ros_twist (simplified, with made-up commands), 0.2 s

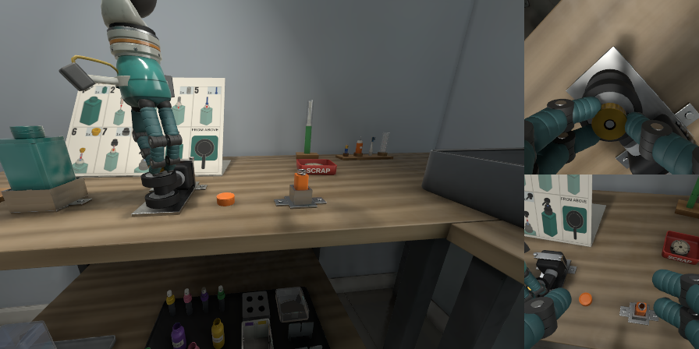R 408 101 298, 57 49 -65, 65 -76 0, 60, tips 0 -39 145, 12 38 146, -12 39 146. L 384 315 79, 2 0 -100, 26 96 1, 16, tips 0 17 145, 12 -16 146, -12 -15 146. Base. Head 24 17. Camera 180 38 148, 88 39 -29, 40 -91 0

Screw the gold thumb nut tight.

right_twist: {linear: {x: 0.000, y: 0.000, z: 0.000}, angular: {x: 0.00, y: 0.00, z: 0.00}}
right_gripper: {position: 0.060}
right_thumb: {thumb_x: 0.000, thumb_y: 0.000, thumb_z: 0.000}
right_index: {index_x: 0.000, index_y: 0.000, index_z: 0.000}
right_middle: {middle_x: 0.000, middle_y: 0.000, middle_z: 0.000}
left_twist: {linear: {x: 0.000, y: 0.002, z: 0.000}, angular: {x: 0.03, y: 0.00, z: -2.02}}
left_gripper: {position: 0.001}
left_thumb: {thumb_x: 0.000, thumb_y: 0.000, thumb_z: 0.000}
left_index: {index_x: 0.000, index_y: 0.000, index_z: 0.000}
left_middle: {middle_x: 0.000, middle_y: 0.000, middle_z: 0.000}
cmd_vel: {linear: {x: 0.000, y: 0.000}, angular: {z: 0.00}}
head: {pan: 0.00, tilt: 0.00}
